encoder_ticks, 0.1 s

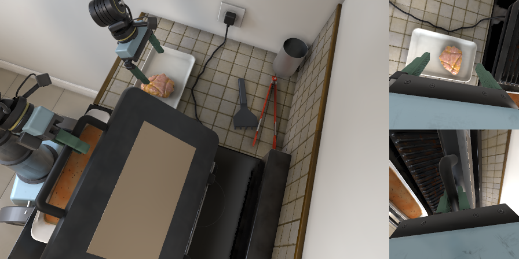R joints 50 35 -57 135 18 -115 -14, 442 -177 255, 72 -18 -67, 65 -18 74, 18. L joints 97 32 -125 96 58 -41 70, 559 147 118, 51 -14 -85, -27 -96 0, 110. Torso joints 451. Camera 646 -389 883, 6 40 -92, 100 4 8
2622,2451,1405,3585,2252,742,1891,18,3148,2408,630,3142,2703,1581,2845,110,451

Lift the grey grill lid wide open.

2617,2453,1395,3588,2242,742,1895,1,3148,2408,630,3143,2703,1581,2846,110,451
